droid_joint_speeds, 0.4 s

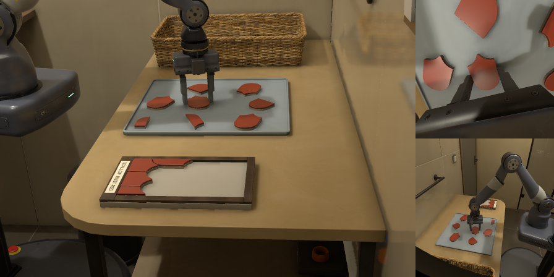R joints -26 51 88 0 42 -92, 476 206 825, 0 -1 -100, 88 47 -1, 55. Torso joints 510. Base. Camera 971 -1103 1355, -31 85 -42, 95 32 -5

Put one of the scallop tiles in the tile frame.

[0.06, -0.13, 0.04, 0.01, 0.08, 0.05, 0.59, 0.000, 0.000, 0.000, 0.000]
